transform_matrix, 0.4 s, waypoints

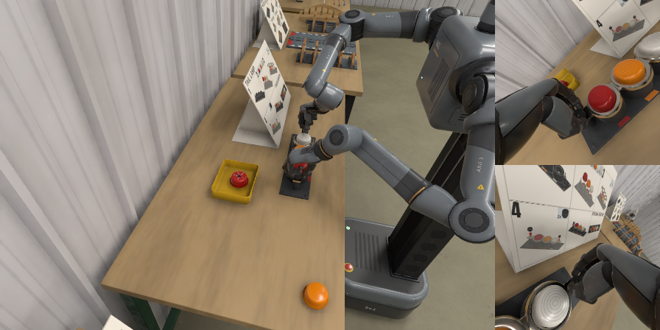R 473 -48 76, 1 0 -100, 43 -90 0, 14, tips 20 32 123, 25 61 123, 6 65 124, -14 42 57. L 468 220 73, -1 1 -100, -99 16 1, 16, tips 21 -31 123, 25 -64 124, 6 -62 123, -13 -40 62. Base. Camera 488 960 767, 15 -72 -68, -97 -23 3
right matrix: 0.905 0.426 0.007 0.473 0.426 -0.905 0.004 -0.048 0.008 -0.001 -1.000 0.076; gripper: 0.014; thumb: 0.020 0.032 0.123; index: 0.025 0.061 0.123; middle: 0.006 0.065 0.124; ring: -0.014 0.042 0.057
left matrix: -0.164 -0.987 -0.005 0.468 -0.986 0.163 0.012 0.220 -0.011 0.007 -1.000 0.073; gripper: 0.016; thumb: 0.021 -0.031 0.123; index: 0.025 -0.064 0.124; middle: 0.006 -0.062 0.123; ring: -0.013 -0.040 0.062
base: 0.000 0.000 0.000

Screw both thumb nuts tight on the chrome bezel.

right matrix: 0.905 0.426 0.001 0.471 0.426 -0.905 0.003 -0.049 0.002 -0.002 -1.000 0.076; gripper: 0.001; thumb: 0.021 0.059 0.112; index: 0.024 0.050 0.119; middle: 0.006 0.049 0.117; ring: -0.013 0.042 0.057
left matrix: -0.680 -0.733 0.010 0.470 -0.733 0.680 0.005 0.220 -0.010 -0.004 -1.000 0.074; gripper: 0.001; thumb: 0.019 -0.059 0.110; index: 0.024 -0.048 0.118; middle: 0.006 -0.052 0.118; ring: -0.013 -0.041 0.058
